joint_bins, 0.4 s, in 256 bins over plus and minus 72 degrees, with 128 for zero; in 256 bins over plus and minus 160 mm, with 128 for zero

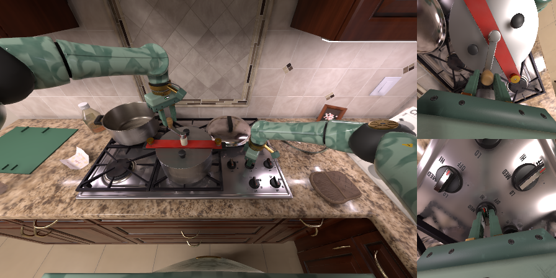R joints 83 28 -113 73 110 -72 7, 513 -201 35, 0 1 -100, -86 51 0, 13. L joints 111 21 -117 71 141 -92 116, 549 155 262, 0 -1 -100, -71 70 0, 31. Torso joints 467. Base. Head 0 45. Camera 111 1 597, 71 0 -71, 0 -100 0

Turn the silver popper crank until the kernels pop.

128 128 128 128 128 128 128 0 118 117 141 110 125 116 83 72 128 128 128 128 128 128
